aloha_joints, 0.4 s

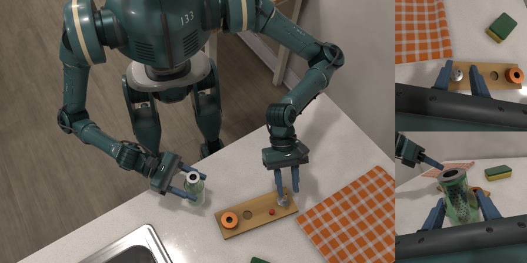R joints 11 23 -31 113 -123 34 -29, 471 0 96, 56 81 -18, 82 -57 0, 57. L joints 43 52 -48 117 -146 75 50, 536 237 102, 68 -3 -73, -4 -100 0, 32. Torso joints 468. Base. Camera 867 -47 1041, -52 8 -85, 22 98 -4
[0.749, 0.900, -0.837, 2.040, -2.555, 1.312, 0.880, 0.29, 0.197, 0.408, -0.543, 1.978, -2.139, 0.586, -0.505, 0.52, 0.468, 0.000, 0.000, 0.000]

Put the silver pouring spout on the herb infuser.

[0.735, 0.895, -0.841, 2.028, -2.571, 1.293, 0.884, 0.25, 0.197, 0.407, -0.544, 1.977, -2.140, 0.585, -0.506, 0.43, 0.468, 0.000, 0.000, 0.000]
